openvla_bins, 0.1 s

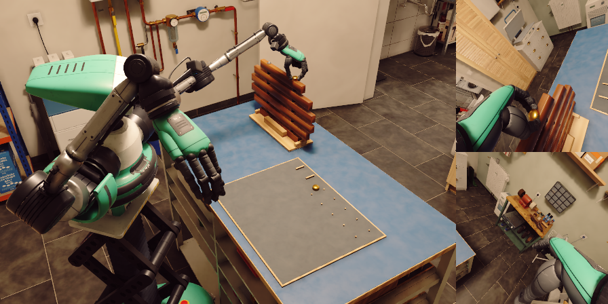R -57 48 798, 5 81 59, 69 40 -60, 96, tips 15 -12 123, 21 106 124, 4 106 125, -13 107 122, -28 104 102. L 275 -309 1741, 4 80 60, -99 -2 10, 18, tips 16 -32 124, 24 -64 125, 6 -66 125, -9 -40 59, -21 -39 54. Base. Camera 1096, -5 -81 -58

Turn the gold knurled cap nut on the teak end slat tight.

128 128 128 128 128 128 255 128 128 128 128 128 128 128 128 128 128 128 128 128 128 128 128 128 128 128 126 127 46 128 131 129 128 126 128 128 126 128 129 128 129 128 128 129 128 128 128
